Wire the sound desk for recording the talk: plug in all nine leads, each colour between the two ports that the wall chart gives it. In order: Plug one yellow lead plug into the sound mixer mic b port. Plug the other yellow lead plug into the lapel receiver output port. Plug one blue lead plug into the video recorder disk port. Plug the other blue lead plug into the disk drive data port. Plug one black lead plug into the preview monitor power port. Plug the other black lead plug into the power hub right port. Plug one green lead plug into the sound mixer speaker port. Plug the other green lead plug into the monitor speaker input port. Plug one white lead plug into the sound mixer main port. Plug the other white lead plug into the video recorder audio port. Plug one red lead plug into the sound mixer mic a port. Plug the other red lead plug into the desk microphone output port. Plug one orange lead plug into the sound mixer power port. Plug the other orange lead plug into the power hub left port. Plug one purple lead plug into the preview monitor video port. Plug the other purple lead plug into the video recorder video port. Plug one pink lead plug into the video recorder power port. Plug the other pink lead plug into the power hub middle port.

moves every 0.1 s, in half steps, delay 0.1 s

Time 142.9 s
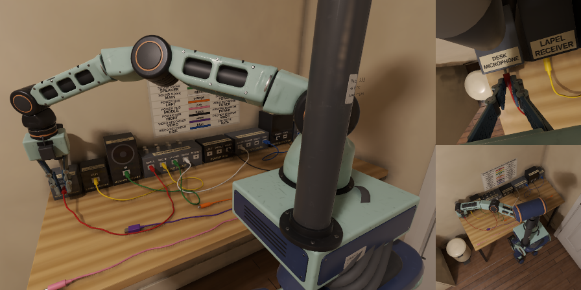C521 R377594412494599514589499546014e465506390

R483498534
R488496526
R493498517
R498500508
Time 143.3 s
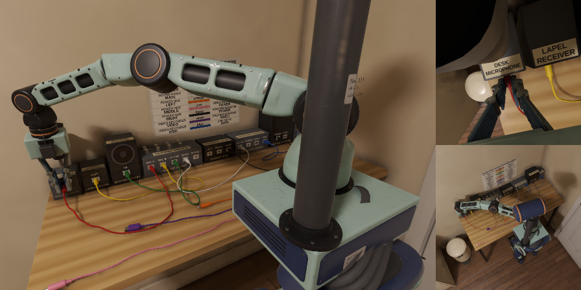C521 R376594414494599514589499546014e465508390

R503502497
R504502495
hold
hold
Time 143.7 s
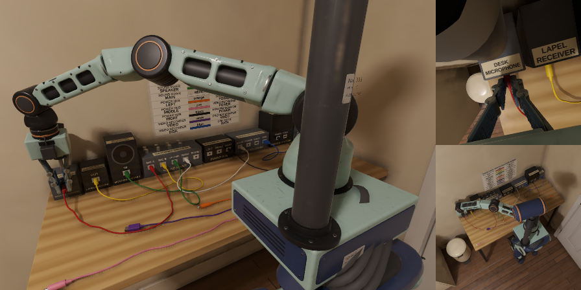C521 R376595414492598515589500546014e466504391

R503500499500500500510
R503496499
R504478493
R508460488500500500503
R525450487500488500500
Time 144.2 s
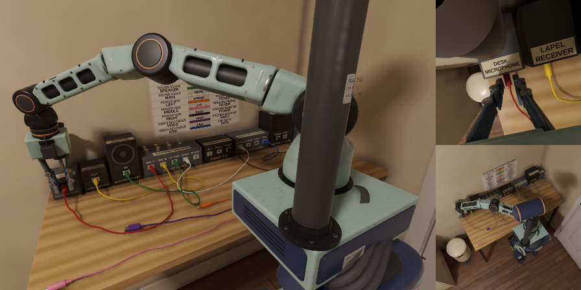C521 R376591413492598515589500546024e467500390

R543456490501476498500
R554474494500468500500
R555492498500464500500
R554500502498462499500
